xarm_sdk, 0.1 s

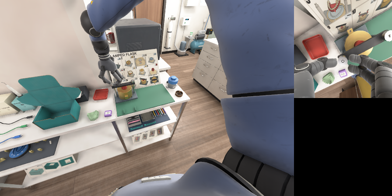R 729 50 147, 0 0 -100, -51 -86 0, 28, tips 0 -26 158, 15 24 160, -15 25 160. Camera 135 -25 558, 68 -20 -71, -28 -96 0
arm.set_servo_cartesian([729.4, 50.0, 147.5, 179.9, -0.1, -30.6])
arm.set_gripper_position(158)
arm.move_thumb(0.0, -26.4, 158.4)
arm.move_index(15.2, 24.3, 159.8)
arm.move_middle(-15.2, 24.5, 159.9)

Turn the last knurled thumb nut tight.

arm.set_servo_cartesian([729.6, 48.7, 146.0, 179.9, 0.0, -6.0])
arm.set_gripper_position(160)
arm.move_thumb(0.0, -25.8, 158.4)
arm.move_index(15.2, 24.4, 159.7)
arm.move_middle(-15.2, 24.7, 159.9)
